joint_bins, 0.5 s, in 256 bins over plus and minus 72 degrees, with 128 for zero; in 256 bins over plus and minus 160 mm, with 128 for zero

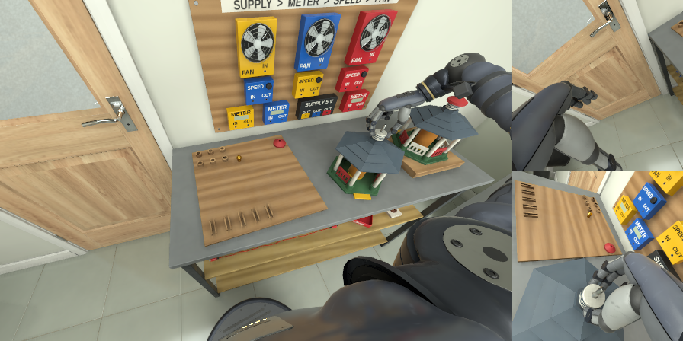R joints 72 90 -69 65 126 -87 -66, 406 -599 214, -11 12 -99, 72 69 0, 29, tips 15 23 124, 24 67 126, 6 66 125, -10 41 60, -22 40 55. L joints 90 87 -64 131 82 -83 44, 421 340 312, 0 0 -100, -100 0 0, 96, tips 15 12 123, 21 -106 124, 4 -106 125, -13 -107 122, -28 -104 102. Torso joints 709. Base. Camera 121 -32 597, 59 -27 -76, -41 -91 0

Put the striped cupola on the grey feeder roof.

128 128 128 128 128 128 128 67 128 124 128 129 130 128 128 129 129 128 128 128 128 128 128 128 128 128 128 128 128 128 255 128 128 128 128 128 128 128 128 128 128 128 128 128 128 128 128 128 128 128
